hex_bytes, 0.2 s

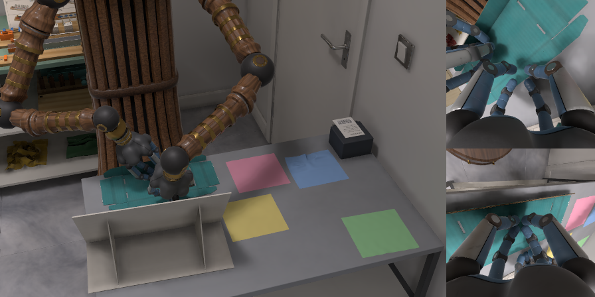R -243 1261 1453, 45 88 13, 79 -33 -51, 13, tips 0 -16 179, 16 0 179, 0 16 179, -16 0 179. L -182 1255 1345, -14 87 48, 96 0 27, 30, tips 0 25 179, 25 0 179, 0 -25 179, -25 0 179. Base. Camera 1296, 0 62 78, 100 1 0

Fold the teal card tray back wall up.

7C47D687B7F47F4827EEC800800800800800800800800800800800800800800800800800800D93800800800800800800800800800800800800800800800
